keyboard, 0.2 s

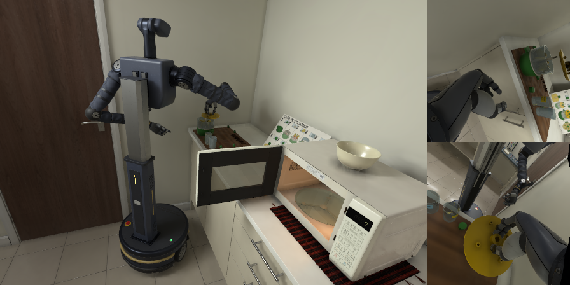R 10 507 1651, 0 100 -1, -94 0 -33, 19, tips 15 30 124, 24 64 125, 6 63 125, -10 42 56, -22 42 51. L -300 640 1564, 91 18 -37, -22 -53 -82, 10, tips 15 -30 124, 15 -64 125, 6 -44 74, -10 -40 66, -22 -39 59. Base. Camera 701, 3 41 91, 100 -6 0

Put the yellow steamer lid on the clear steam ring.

R> a23 w24 x15 ring 1 2 -1
